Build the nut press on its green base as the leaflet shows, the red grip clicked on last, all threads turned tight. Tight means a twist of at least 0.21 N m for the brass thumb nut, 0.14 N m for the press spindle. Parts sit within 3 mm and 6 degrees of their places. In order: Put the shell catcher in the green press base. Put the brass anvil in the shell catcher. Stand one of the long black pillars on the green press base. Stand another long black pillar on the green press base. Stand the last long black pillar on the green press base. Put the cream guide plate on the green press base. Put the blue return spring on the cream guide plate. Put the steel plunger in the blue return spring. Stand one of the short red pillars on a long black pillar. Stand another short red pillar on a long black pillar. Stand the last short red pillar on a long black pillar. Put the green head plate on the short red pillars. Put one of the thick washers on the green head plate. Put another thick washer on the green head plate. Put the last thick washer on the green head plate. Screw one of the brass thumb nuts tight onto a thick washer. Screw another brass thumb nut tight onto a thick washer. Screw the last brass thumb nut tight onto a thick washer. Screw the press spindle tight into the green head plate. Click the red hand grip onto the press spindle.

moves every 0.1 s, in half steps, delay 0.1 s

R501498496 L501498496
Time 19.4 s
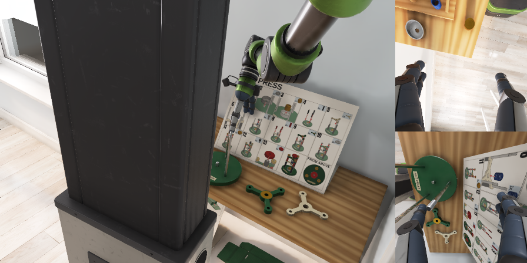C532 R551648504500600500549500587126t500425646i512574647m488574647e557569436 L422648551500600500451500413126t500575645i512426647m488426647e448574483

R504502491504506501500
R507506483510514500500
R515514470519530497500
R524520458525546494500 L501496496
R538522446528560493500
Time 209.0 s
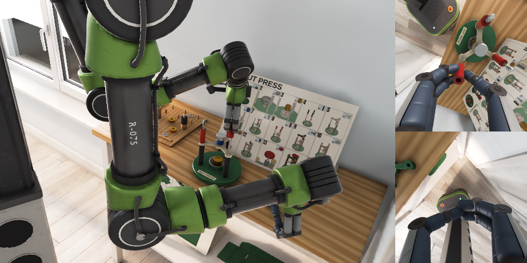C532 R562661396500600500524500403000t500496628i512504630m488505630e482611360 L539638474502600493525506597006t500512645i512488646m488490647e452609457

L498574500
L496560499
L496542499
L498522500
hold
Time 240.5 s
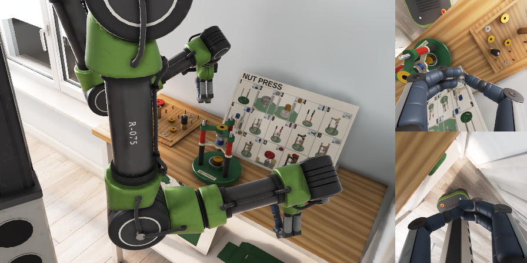C532 R562661396500600500524500403000t500496628i512504630m488505630e482611360 L517636511499600500482500598008t500515629i512492630m488487631e445610462

L503460381500538498500
L502482399498532498500
L500506423498524500500
L498522453498514500500
L498528477t500498499i500501500
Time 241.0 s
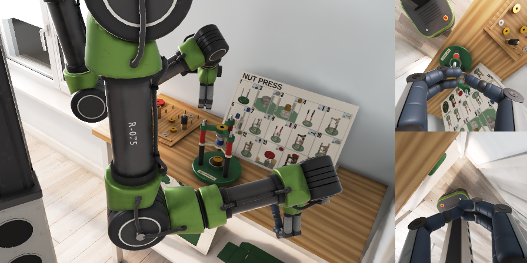C532 R562661396500600500524500403000t500496628i512504630m488505630e482611360 L518631491500600501505499600008t500515629i512492630m488487631e440611458

L499522494
Li500501499
L498504500
hold
hold
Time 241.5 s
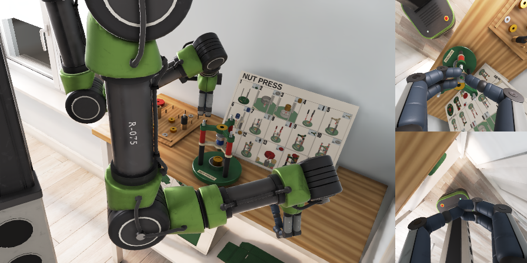C532 R562661396500600500524500403000t500496628i512504630m488505630e482611360 L518635488500600500507500600008t500515629i512492630m488487631e438611457

hold
L496510497503500496500
L496522497506500491500
L496532497508500489500
L496534497508500489500
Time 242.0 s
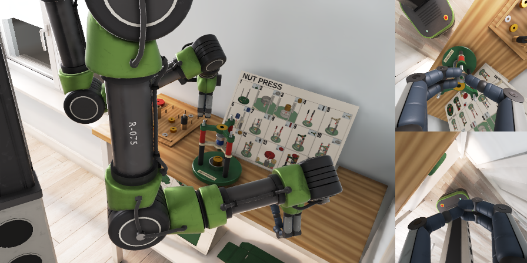C532 R562661396500600500524500403000t500496628i512504630m488505630e482611360 L518636488502600501507499600008t500515629i512492630m488487631e436611457

L496530497506500491500
L498524500
L498516500
hold
hold
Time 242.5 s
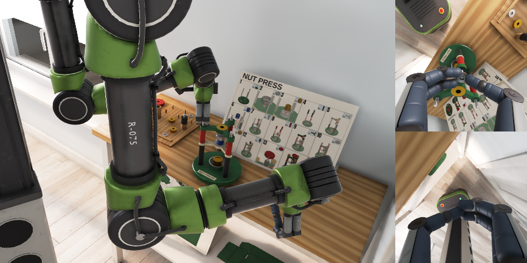C532 R562661396500600500524500403000t500496628i512504630m488505630e482611360 L518642488507600505507494600008t500515629i512492630m488487631e431611456

hold
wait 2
L498510500
L498520500500500498500
L498524500
L498520500
